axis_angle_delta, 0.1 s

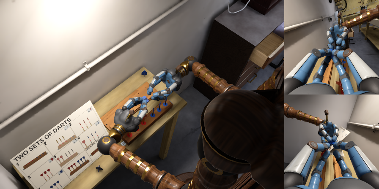R 540 -39 231, 2 100 1, 85 -1 -53, 21, tips 0 -21 179, 21 0 179, 0 20 179, -21 0 179. L 540 40 232, 24 -96 -14, -82 -28 50, 7, tips 0 13 179, 13 0 178, 0 -13 179, -12 0 179. Base. Camera 46 575 1431, 37 -40 -84, -70 -71 3

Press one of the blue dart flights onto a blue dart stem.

right position: 0.1 0.0 0.0; rotation: -0.64 -0.02 -0.77 0.5; gripper: 2.1; index: 0.0 0.0 0.0; middle: 0.0 -0.1 0.0; ring: 0.0 0.0 0.0
left position: -0.2 0.0 0.0; rotation: -0.82 0.44 -0.36 1.1; gripper: 0.0; thumb: 0.0 -0.5 -0.3; index: -0.5 0.1 -0.3; middle: -0.1 0.7 -0.3; ring: 0.8 0.1 -0.4
base: 0.0 0.0 0.0
